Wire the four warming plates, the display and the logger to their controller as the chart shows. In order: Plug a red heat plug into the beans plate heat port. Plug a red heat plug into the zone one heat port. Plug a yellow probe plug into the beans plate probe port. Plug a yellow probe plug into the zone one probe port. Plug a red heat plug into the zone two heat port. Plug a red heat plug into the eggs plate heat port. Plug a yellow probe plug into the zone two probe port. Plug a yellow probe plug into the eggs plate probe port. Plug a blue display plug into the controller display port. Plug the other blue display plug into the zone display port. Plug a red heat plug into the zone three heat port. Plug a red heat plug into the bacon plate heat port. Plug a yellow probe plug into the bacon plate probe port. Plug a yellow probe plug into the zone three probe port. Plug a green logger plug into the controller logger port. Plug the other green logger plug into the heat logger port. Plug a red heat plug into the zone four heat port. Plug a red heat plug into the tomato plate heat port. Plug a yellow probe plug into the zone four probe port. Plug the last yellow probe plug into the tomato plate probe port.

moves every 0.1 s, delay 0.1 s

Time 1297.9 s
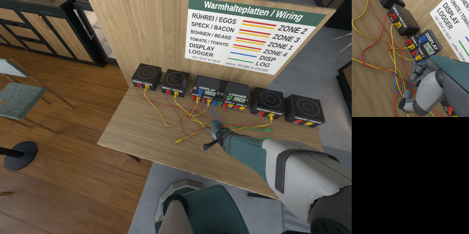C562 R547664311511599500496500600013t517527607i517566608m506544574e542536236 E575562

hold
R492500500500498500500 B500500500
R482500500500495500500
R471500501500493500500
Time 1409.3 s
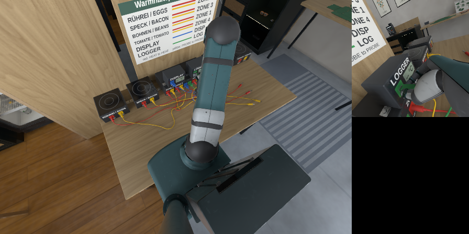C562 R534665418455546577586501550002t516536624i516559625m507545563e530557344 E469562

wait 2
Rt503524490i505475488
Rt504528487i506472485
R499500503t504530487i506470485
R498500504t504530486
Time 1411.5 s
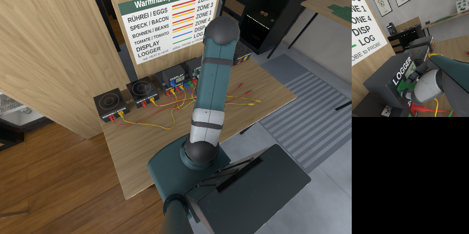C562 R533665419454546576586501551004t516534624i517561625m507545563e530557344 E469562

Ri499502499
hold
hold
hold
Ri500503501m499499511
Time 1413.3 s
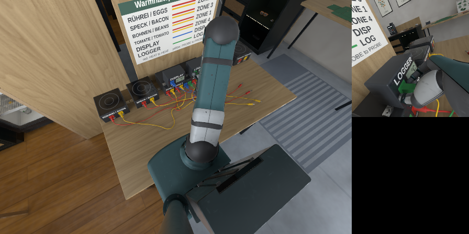C562 R533665420454546576586501551016t515525625i515568625m506543573e530557344 E469562

R506490489499502500500
R508485484498502500500i500499500m500500499
R509480483496502500500i500497500
R507472484488500498500i500497499
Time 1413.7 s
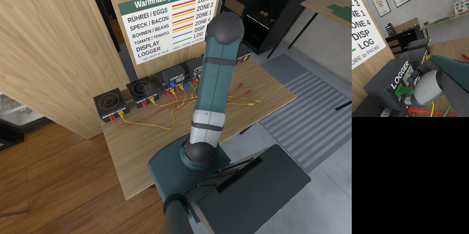C562 R535660415456547576587502549019t515525625i515573626m506544575e531552340 E469562

R502465483480496494500
R491468479475488488500
R480477476473480482500
R472487476475473480500
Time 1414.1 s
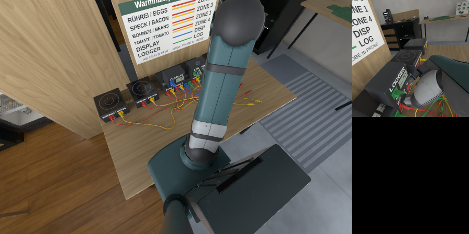C562 R534647405457573553582507557017t515524625i515570625m507544574e525533311 E469562

R467494476478468479500
R464497478480465480500
R464498479482464482500
R464500478483463483500
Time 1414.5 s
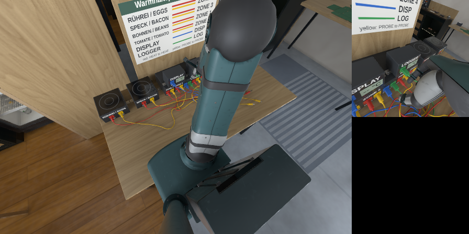C562 R523645394467594512554508584017t515524625i515570625m507544574e522530302 E469562

R463500477484462485500
R461501477486461486500
R459501477488460487500
R457502476490459488500
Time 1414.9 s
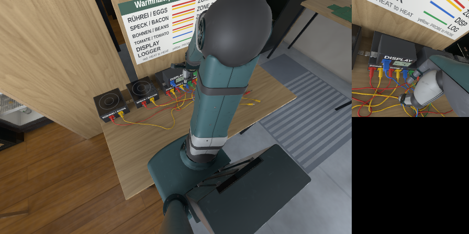C562 R510645382494597478504522597017t515524625i515570625m507544574e519530299 E469562

R455503475492458490500
R454504474494458491500
R453504473495458491500
R453504472495458492500
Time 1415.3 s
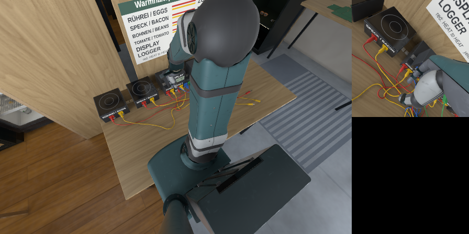C562 R494646371527592473452537579017t515524625i515570625m507544574e514530299 E469562

R454504472496457492500
R455504472497457493500
R456504470496457493500
R457504470496458493500
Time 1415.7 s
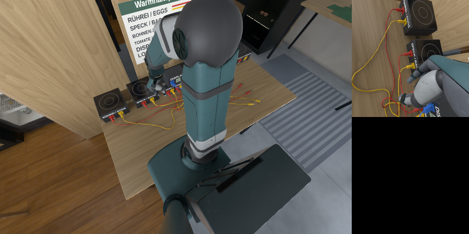C562 R474647359552586497418550526017t515524625i515570625m507544574e507530299 E469562

R458504471497458494500
R459505469497457494500
R461505468497457494500
R464505464497457495500
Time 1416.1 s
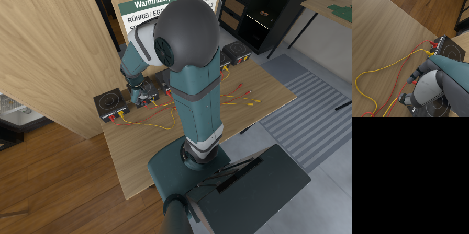C562 R459648349553581524422558477017t515524625i515570625m507544574e501531299 E469562

R468505461497457496500
R472505456498457496500
R476505452498457497500
R479506449498456497500
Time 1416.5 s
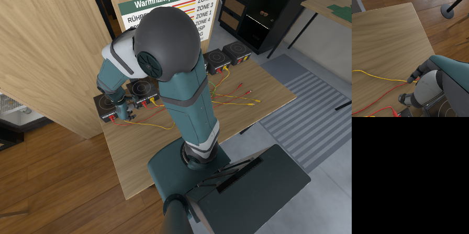C562 R443650330530580552463560429017t515524625i515570625m507544574e494532293 E469562

R481506448498456497500
R482506447497456497500
R482506448497457497500
R482506448497457497500
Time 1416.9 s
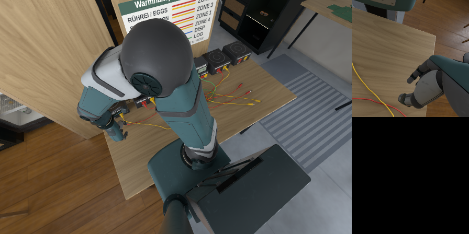C562 R435651310500581559511558419017t515524625i515570625m507544574e491532287 E469562

R482505449497457497500
R486505448497458497500
R491506446497459497500
R497505445497461498500
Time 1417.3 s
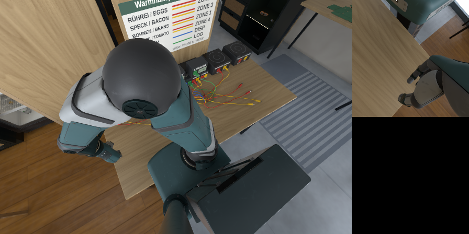C562 R427653285470584545560553441017t515524625i515570625m507544574e487534279 E469562

R502505446497462498500
R505505447497463498500
R506505447497465498500
R507504449497467498500
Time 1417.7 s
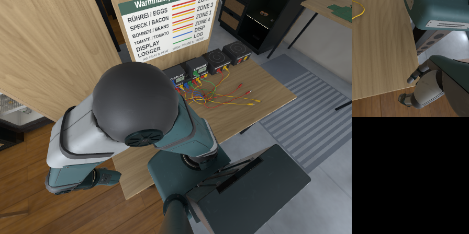C562 R427655260455587520585549482017t515524625i515570625m507544574e486535270 E469562

R506504454498470498500
R504503466498477499500
R501503478498485499500
R499501490499493500500
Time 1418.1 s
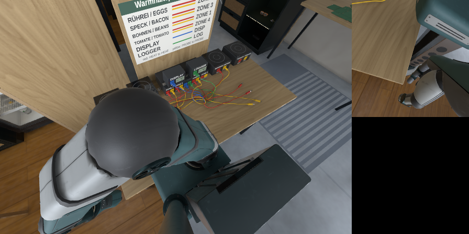C562 R430656238454589496587546520017t515524625i515570625m507544574e486536262 E469562

R499501498
hold
hold
hold
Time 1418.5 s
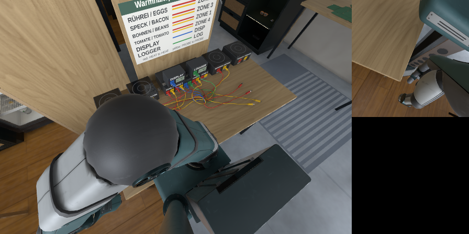C562 R430657236454589493586546523017t515524625i515570625m507544574e486536261 E469562

hold
Rt500499500i499502501
Rt500491501i499511502
Rt500478502i500520502
Rt500470500i500529499
Rt501472497i501525496
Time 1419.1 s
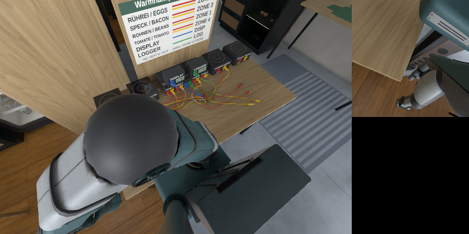C562 R430657236454589493586546523048t515504627i515591627m506544574e486536261 E469562

hold
hold
hold
Rt500499500
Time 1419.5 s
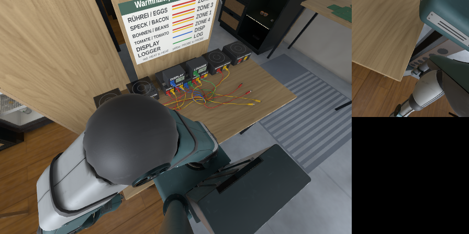C562 R430657236454589493586546523070t515488623i515601625m506544574e486536261 E469562

B499500497
B494500490
B488500479
B482500469
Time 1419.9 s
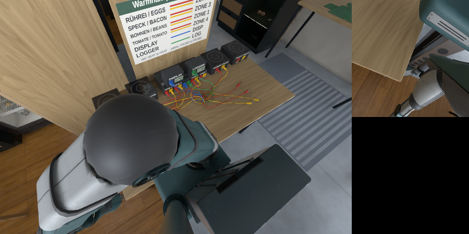C562 R430657236454589493586546523070t515487623i515601625m506544574e486536261 E469562

B476501459
B471501449
B466502442
R500500501 B462502435
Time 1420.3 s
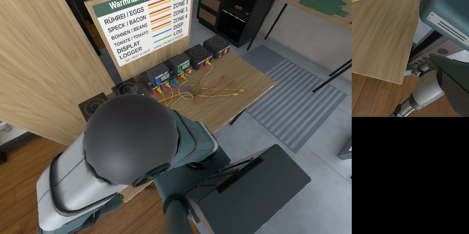C562 R430657236454589493586546523070t515488623i515601625m506544574e485536262 E469562

B459503430
B457503425
B456503424
B456503423
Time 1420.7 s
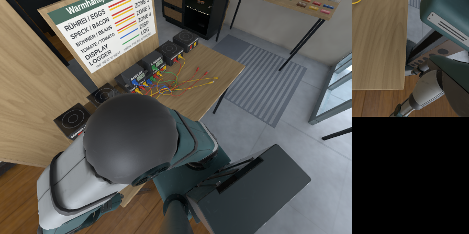C562 R430657236454589493586546523070t515488623i515601625m506544574e485536262 E469562

B456503424
B457503426
B460503430
B463503435
